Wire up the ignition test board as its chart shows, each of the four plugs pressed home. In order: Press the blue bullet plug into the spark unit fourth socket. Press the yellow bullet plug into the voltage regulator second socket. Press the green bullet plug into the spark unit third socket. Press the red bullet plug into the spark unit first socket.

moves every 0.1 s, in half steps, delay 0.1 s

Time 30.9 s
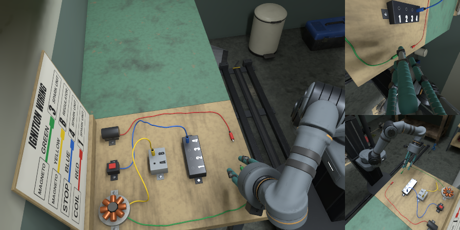C551 R538697358487572568428446544042e575626359

R531516486525478483500
R528516488526478484500
R523518488526478484500
R517518489523480483500e510528459
R512516494519484485500e507528469
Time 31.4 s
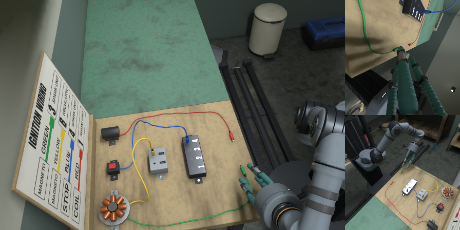C551 R546702354481555581413452511042e580634343

R508516498515488490500
R504514498509492495500
R503510496504496498500
hold
R500500500499500498500
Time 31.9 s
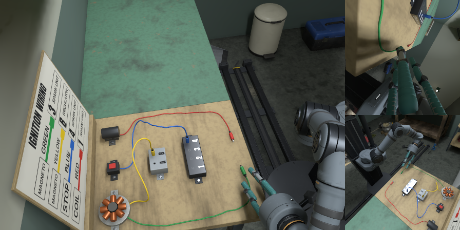C551 R548705354478549584410456502042e581637339

hold
hold
R495508516500500500496
R492516531500500500489
R489522540
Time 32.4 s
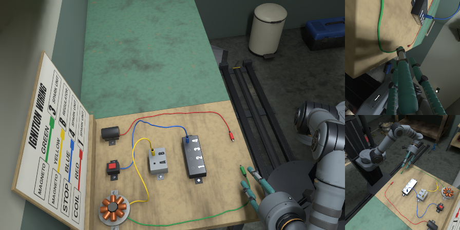C551 R547707357478550584410457502037e580637341

R488524538500500500489
R491522530
R495520521500500500491
R498516510
R499510503
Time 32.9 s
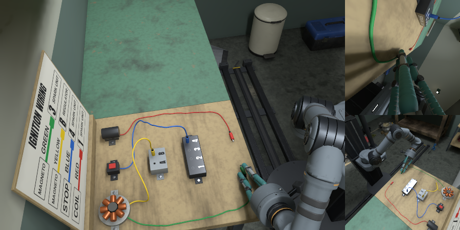C551 R545712364478549584410457502019e578638344

R499506498
hold
R499506498497500499491
R499506498497500499491
R497504499499500498492
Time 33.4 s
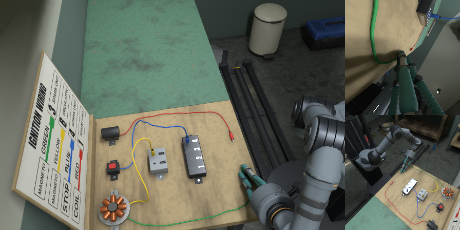C551 R545713364478549584410457502015e577639344

R497504499499500498492
R497504499498500501493
hold
hold
R497504499499500498500
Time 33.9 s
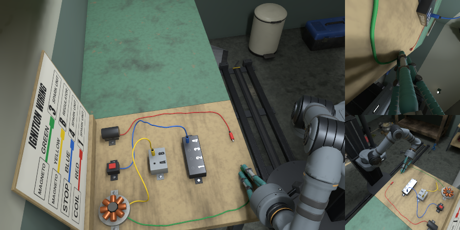C551 R545713364478549584410456502014e577639344

hold
hold
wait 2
R496490500495504503500
R494478501488508506500
R490468507481514512500
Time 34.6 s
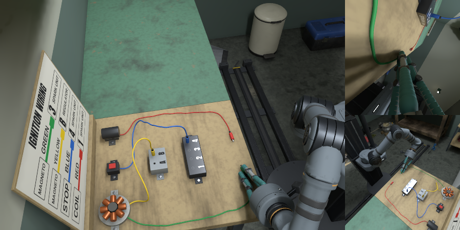C551 R544711364479551583411456505014e577636347

R487464509478520514500
R482466509476522515500
R480468513477522517500
R476470515477522517500
R473474517477522517500
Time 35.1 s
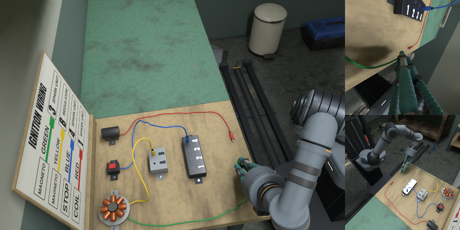C551 R540703366485565575419448529014e576629358

R470478516477522517500
R468480517475522517500
R466482518475520517500
R466484518474520516500
R466486518474520516500
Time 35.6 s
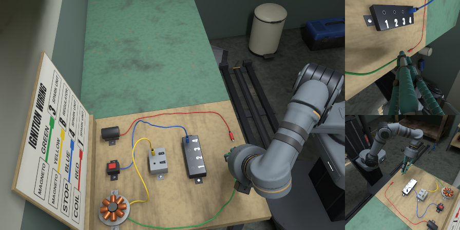C551 R532697371488578561437447556014e574623372

R466488518475522517500
R466490518477522517500
R465492519476520515500
R465494519474520516500
R466494518475522517500
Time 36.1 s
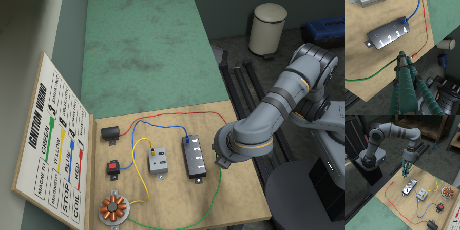C551 R523694376486589544458454578014e573620385

R469496514475522517500
R469498514475520517500
R472500515475520517500
R472502512473522517500
R474504511474522516500
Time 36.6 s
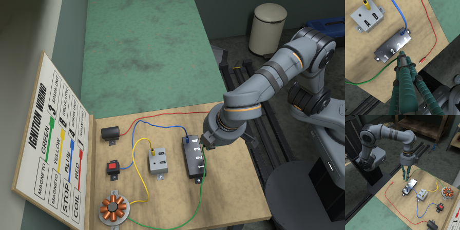C551 R514693380479594527482469593014e576618397

R476504510474520516500
R480504508475520517500
R482506509475522517500
R483508507474522516500
R485508506474520516500e523500540
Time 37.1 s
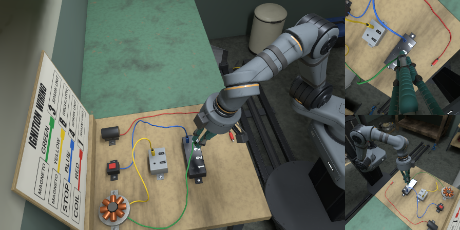C551 R508694383468594510505491599014e580616408

R488510506474520516500
R492510506474520516500
R493510504477520517500
R495510503481518515500
R496510502485512510500
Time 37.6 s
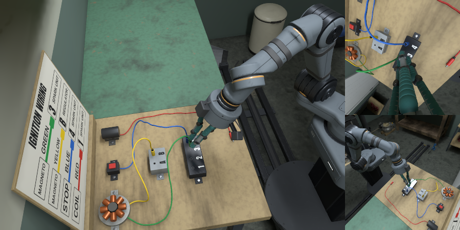C551 R504697385453588496525518595014e588615418

R496512500489508506500
hold
R500504500
hold
hold
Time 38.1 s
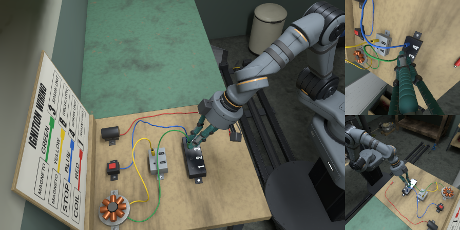C551 R504699385449586493530525592014e589616419

hold
hold
hold
R499504498499500498500
R499508498498500496500
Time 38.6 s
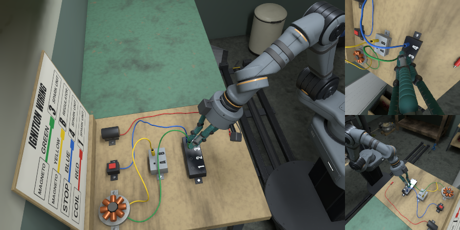C551 R504699385450586493529525592014e589616419

R500508500
R500508500
R500508500
R500510500
R501514502
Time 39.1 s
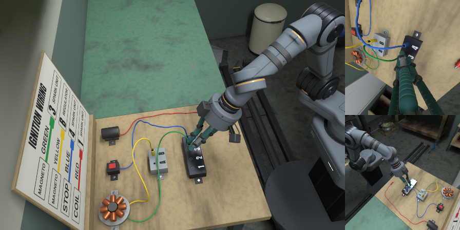C551 R504702385451587492530526592014e588616418

R501518502
R501522502
R500526500
R500528500
R500526500
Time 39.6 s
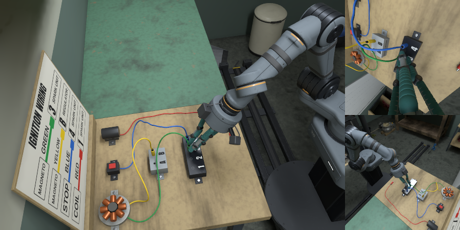C551 R504704385449585491529527592014e587616418

R500528500
hold
hold
hold
R500516500
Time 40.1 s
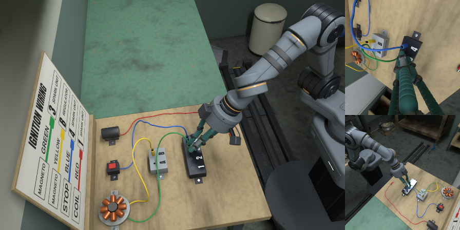C551 R504705385448585491529527592014e587617418

R502510499
R502502499
R502498499
R502496499
hold
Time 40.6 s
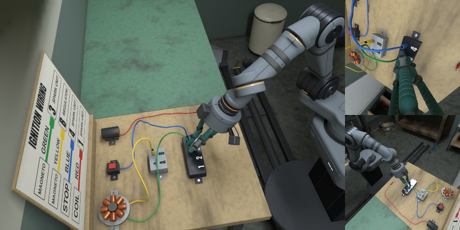C551 R504704385451587492530525592014e587617418

hold
R502496499498500501511
hold
R500496500500500500500
R500500500
hold
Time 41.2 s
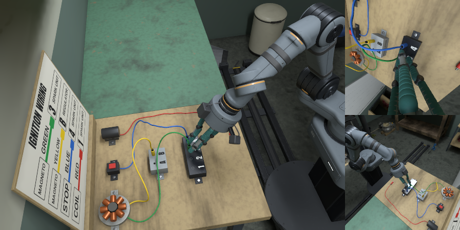C551 R504704385451587492530526592025e587616418

hold
R505494502
R517478507498502496500
R524470512494508492503
R523474513486516482500
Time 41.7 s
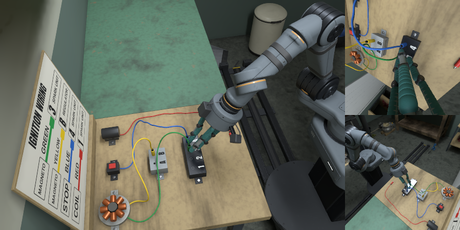C551 R505702385452587492531526592025e589616419

R520482512484520474504
R520484512483520473500
R524486515482522473500
R524486515482522473500
R523488517483522475503
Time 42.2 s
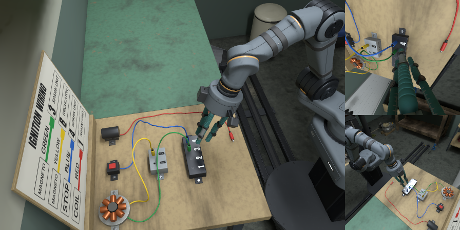C551 R512696389468594485552530580030e588615422

R522492520483522475500
R523494522482522473500
R524496524482520473500
R524496524483520475503
R524496524483522475500
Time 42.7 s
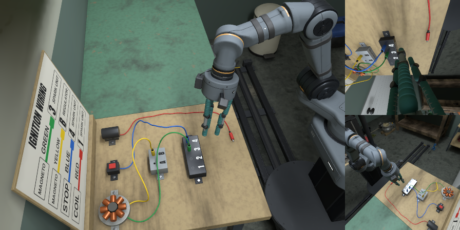C551 R518694395487595473574527562033e585616427

R524500524483522473500
R522502525483522473500
R522504525482522473503
R523504526483520475500
R522506525483520475500
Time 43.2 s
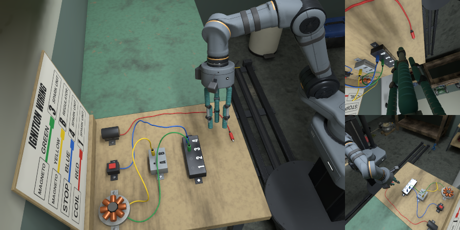C551 R524694401503591458590516541039e581618433

R521508523482522473500
R521508523482522473503
R517510525483520473500
R516512521483520473500
R515514519483522475500
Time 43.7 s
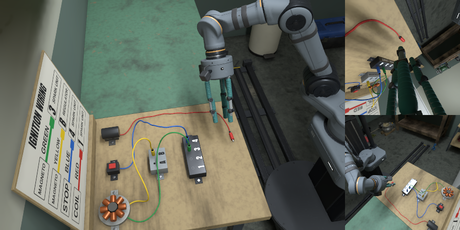C551 R530695408514580442598498521042e576622441

R516514518483522475500
R514514518483522475500
R510516515482522473500
R510516515482520473500
R506516512484520474500
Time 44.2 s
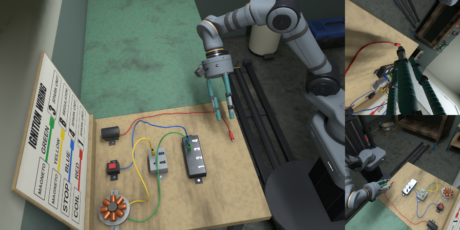C551 R534699413518564426597476502042e572628450

R505518509486518478500
R503516505489516483500
R502516504492510489500
R502512504495506494500e498516514
R500506500e502510508
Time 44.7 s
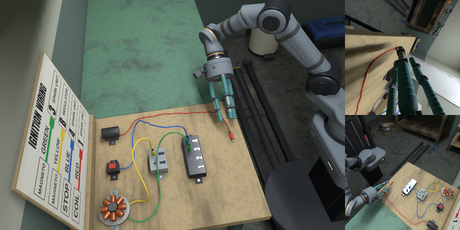C551 R535704415516551416591458492042e568634457

hold
R500500500502500499500
hold
hold
R503506489500500500497
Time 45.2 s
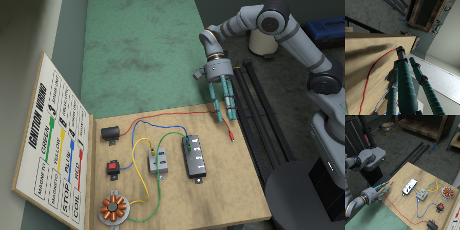C551 R535705415516550415590457491042e569635458

R504512478500500500492
R505514470
R507518469501500502492
R507520469
R506520472500502500495
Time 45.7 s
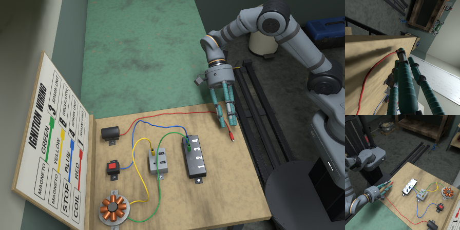C551 R537709409516550415590457491029e568634455

R503516480
R502514487500500500492
R501512493
R501510497
hold
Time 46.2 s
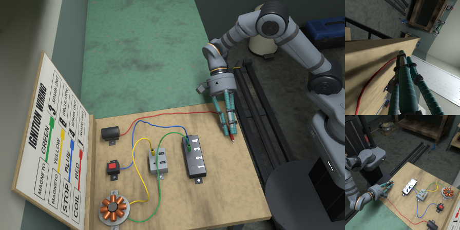C551 R537712405515550415590457491018e567635454

R500504500
hold
R500504500501500502491
R500504500501500502491
R500504500500500500484
hold
